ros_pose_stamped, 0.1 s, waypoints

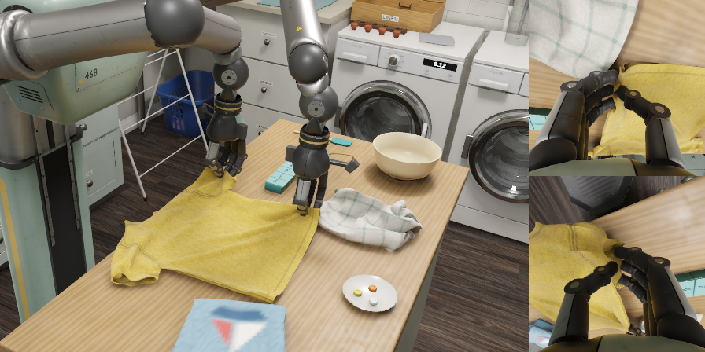R 352 109 54, -2 -7 -100, 26 96 -8, 0, tips 0 -7 143, 23 5 145, 0 11 147, -23 5 145. L 574 76 49, 1 -6 -100, 13 -99 6, 1, tips 0 8 143, 23 -8 145, 0 -11 146, -23 -8 145. Base. Camera 926 -889 708, -37 79 -50, 89 45 6
right_pose: {position: {x: 0.3522, y: 0.1091, z: 0.0541}, orientation: {x: -0.130, y: -0.991, z: 0.038, w: 0.004}}
right_gripper: {position: 0.0000}
right_thumb: {thumb_x: 0.0000, thumb_y: -0.0069, thumb_z: 0.1431}
right_index: {index_x: 0.0230, index_y: 0.0053, index_z: 0.1450}
right_middle: {middle_x: 0.0000, middle_y: 0.0108, middle_z: 0.1470}
right_ring: {ring_x: -0.0230, ring_y: 0.0054, ring_z: 0.1454}
left_pose: {position: {x: 0.5743, y: 0.0762, z: 0.0490}, orientation: {x: 0.997, y: 0.063, z: 0.001, w: 0.032}}
left_gripper: {position: 0.0010}
left_thumb: {thumb_x: 0.0000, thumb_y: 0.0079, thumb_z: 0.1429}
left_index: {index_x: 0.0230, index_y: -0.0077, index_z: 0.1448}
left_middle: {middle_x: 0.0000, middle_y: -0.0108, middle_z: 0.1461}
left_ring: {ring_x: -0.0230, ring_y: -0.0077, ring_z: 0.1449}
base: {forward: 0.0000, left: 0.0000, turn_left: 0.000}

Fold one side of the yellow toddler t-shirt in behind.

right_pose: {position: {x: 0.3545, y: 0.1134, z: 0.0544}, orientation: {x: -0.129, y: -0.991, z: 0.040, w: 0.004}}
right_gripper: {position: 0.0001}
right_thumb: {thumb_x: 0.0000, thumb_y: -0.0028, thumb_z: 0.1414}
right_index: {index_x: 0.0230, index_y: 0.0055, index_z: 0.1449}
right_middle: {middle_x: 0.0000, middle_y: 0.0052, middle_z: 0.1451}
right_ring: {ring_x: -0.0230, ring_y: 0.0050, ring_z: 0.1453}
left_pose: {position: {x: 0.5771, y: 0.0804, z: 0.0492}, orientation: {x: 0.998, y: 0.063, z: 0.001, w: 0.032}}
left_gripper: {position: 0.0012}
left_thumb: {thumb_x: 0.0000, thumb_y: 0.0044, thumb_z: 0.1418}
left_index: {index_x: 0.0230, index_y: -0.0084, index_z: 0.1449}
left_middle: {middle_x: 0.0000, middle_y: -0.0069, middle_z: 0.1449}
left_ring: {ring_x: -0.0230, ring_y: -0.0071, ring_z: 0.1449}
base: {forward: 0.0002, left: -0.0005, turn_left: 0.001}
